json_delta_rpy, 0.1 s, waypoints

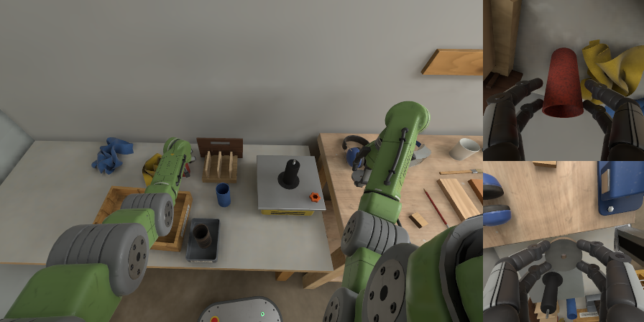R 453 -457 168, 0 0 -100, -96 29 0, 37, tips 19 -26 146, 18 27 146, -18 28 146, -18 -27 146. L 739 189 -23, 48 17 -86, -34 94 0, 62, tips 18 39 147, 18 -39 146, -18 -39 147, -18 39 147. Base. Camera 108 -11 788, 59 -7 -80, -13 -99 0

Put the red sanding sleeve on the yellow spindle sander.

{"right": {"position": {"x": 0.0, "y": -0.3, "z": -0.1}, "rotation": {"roll": 0.0, "pitch": -0.2, "yaw": -0.2}, "grip": 0.18, "thumb": {"thumb_x": -0.3, "thumb_y": 23.6, "thumb_z": -9.2}, "index": {"index_x": 3.0, "index_y": -34.0, "index_z": -14.0}, "middle": {"middle_x": 2.0, "middle_y": -34.2, "middle_z": -13.2}, "ring": {"ring_x": 2.0, "ring_y": 33.9, "ring_z": -14.2}}, "left": {"position": {"x": -0.3, "y": 0.1, "z": -0.2}, "grip": 0.44, "thumb": {"thumb_x": 0.0, "thumb_y": -4.0, "thumb_z": 0.0}, "index": {"index_x": 0.0, "index_y": 4.0, "index_z": 0.0}, "middle": {"middle_x": 0.0, "middle_y": 4.0, "middle_z": 0.0}, "ring": {"ring_x": 0.0, "ring_y": -4.0, "ring_z": 0.0}}, "base": {"forward": -0.3, "left": -0.1, "turn_left": 0.0}}
